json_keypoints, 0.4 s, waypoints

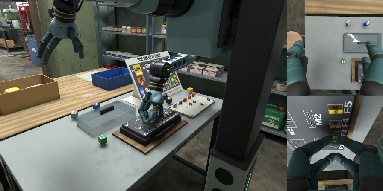R 221 77 89, -5 38 -92, -100 -2 5, 11, tips 19 -13 129, 19 14 130, -19 4 127, -19 -4 127. L 436 295 368, 45 0 -89, 0 -100 0, 112, tips 19 66 131, 19 -66 131, -19 -66 131, -19 66 131. Base. Camera -220 600 491, 62 -69 -38, -74 -67 0
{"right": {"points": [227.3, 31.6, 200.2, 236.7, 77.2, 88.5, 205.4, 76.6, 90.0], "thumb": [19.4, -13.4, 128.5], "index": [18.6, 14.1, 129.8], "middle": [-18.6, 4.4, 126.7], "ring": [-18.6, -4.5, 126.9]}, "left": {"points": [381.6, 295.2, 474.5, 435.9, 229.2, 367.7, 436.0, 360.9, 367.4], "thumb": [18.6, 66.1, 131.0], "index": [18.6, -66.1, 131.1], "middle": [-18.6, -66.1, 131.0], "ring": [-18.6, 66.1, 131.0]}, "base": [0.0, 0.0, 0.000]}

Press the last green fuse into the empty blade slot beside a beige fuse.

{"right": {"points": [226.7, 34.4, 193.6, 230.4, 80.0, 82.2, 210.5, 79.6, 83.1], "thumb": [18.4, 17.6, 109.5], "index": [18.6, -32.9, 83.8], "middle": [-18.6, -33.0, 89.7], "ring": [-18.6, 32.8, 89.7]}, "left": {"points": [381.6, 295.0, 474.6, 435.9, 229.0, 367.7, 436.0, 360.7, 367.5]}, "base": [-0.1, -0.2, 0.000]}
